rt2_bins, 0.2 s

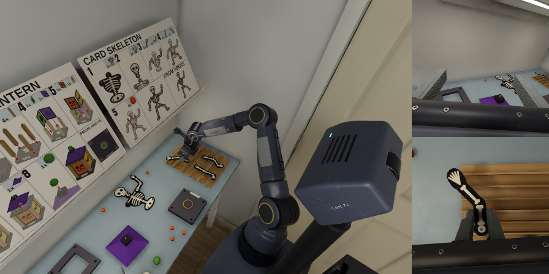R 575 -321 60, 26 4 -97, 16 -99 0, 20. L 361 306 246, 92 -39 -7, -38 -92 6, 110. Base. Camera 68 346 1053, 36 -61 -70, -81 -58 10

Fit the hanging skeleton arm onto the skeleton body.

0 129 141 130 127 128 155 255 128 128 128 128 128 128 0 128 128 128
